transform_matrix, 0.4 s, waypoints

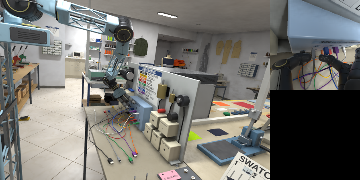R 723 108 123, 53 -42 -74, -18 -91 38, 21, tips 0 -23 158, 30 125 157, 0 21 160, -30 123 158. Base. Camera 230 -982 565, 43 87 -24, 90 -41 11
matrix: 0.826 -0.181 0.533 0.723 0.070 -0.906 -0.417 0.108 0.559 0.382 -0.736 0.123; gripper: 0.021; thumb: 0.000 -0.023 0.158; index: 0.030 0.125 0.157; middle: 0.000 0.021 0.160; ring: -0.030 0.123 0.158
base: 0.000 0.000 0.000

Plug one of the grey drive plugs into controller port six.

matrix: 0.827 -0.189 0.529 0.718 0.063 -0.905 -0.422 0.110 0.559 0.382 -0.736 0.123; gripper: 0.019; index: 0.030 0.125 0.156; ring: -0.030 0.125 0.157
